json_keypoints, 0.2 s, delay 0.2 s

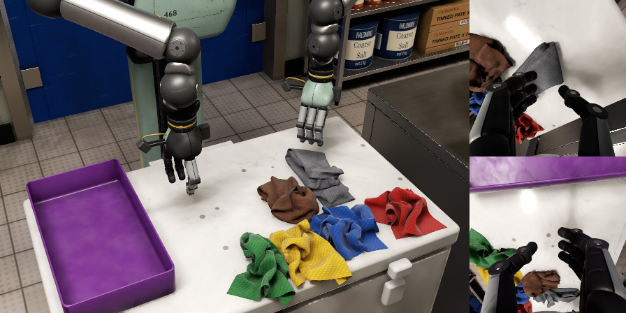R 588 -201 971, -1 0 -100, -100 1 1, 34, tips 0 -26 145, 23 25 147, 0 25 147, -23 25 147. L 514 176 935, 14 -9 -99, -61 78 -16, 35, tips 0 27 145, 23 -26 147, 0 -26 147, -23 -26 147. Base. Camera 1524 -527 1780, -72 34 -60, 43 90 0
{"right": {"points": [589.1, -201.0, 1091.5, 614.9, -201.0, 971.2, 561.2, -200.7, 971.7], "thumb": [0.0, -26.4, 145.0], "index": [23.0, 25.2, 146.9], "middle": [0.0, 25.1, 146.6], "ring": [-23.0, 24.8, 146.7]}, "left": {"points": [497.7, 187.0, 1053.8, 497.6, 197.4, 931.1, 531.3, 154.3, 939.9], "thumb": [0.0, 27.4, 144.9], "index": [23.0, -25.7, 146.9], "middle": [0.0, -25.7, 146.8], "ring": [-23.0, -25.6, 146.8]}, "base": [0.0, 0.0, 0.000]}

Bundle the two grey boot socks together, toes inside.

{"right": {"points": [589.1, -200.8, 1091.3, 615.0, -200.9, 971.1, 561.0, -200.6, 971.6], "thumb": [0.0, -25.7, 145.0], "index": [23.0, 25.3, 146.9], "middle": [0.0, 25.2, 146.5], "ring": [-23.0, 24.3, 147.0]}, "left": {"points": [469.3, 176.6, 1037.0, 469.9, 178.9, 913.9, 513.6, 146.9, 926.0], "thumb": [0.0, 27.1, 144.8], "index": [23.0, -25.4, 146.8], "middle": [0.0, -25.4, 146.7], "ring": [-23.0, -25.3, 146.7]}, "base": [-0.2, 0.0, 0.000]}
